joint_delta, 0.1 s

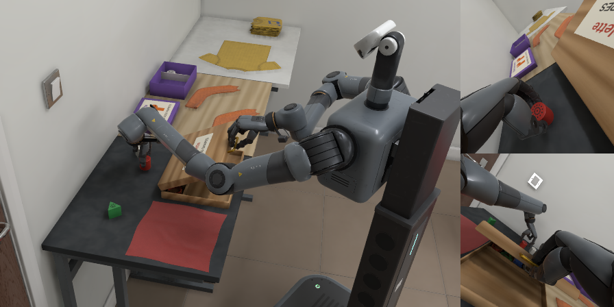R joints 62 38 -82 131 0 -76 85, 448 117 161, 39 22 -89, 78 44 45, 3, tips 17 35 124, 24 53 124, 6 55 124, -13 41 65. L joints 47 30 -7 59 59 -78 -46, 713 290 51, 0 0 -100, -64 77 0, 33, tips 17 -21 123, 26 -71 125, 6 -69 124, -13 -41 58. Torso joints 586. Base. Camera -396 1210 1102, 50 -64 -58, -76 -65 5

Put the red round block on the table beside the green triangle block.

R500499500500500499500498t501502499i500499500m500499500r500500500 L482506508531489499531485t501490498i500506499m500504498r500499499 B500500500
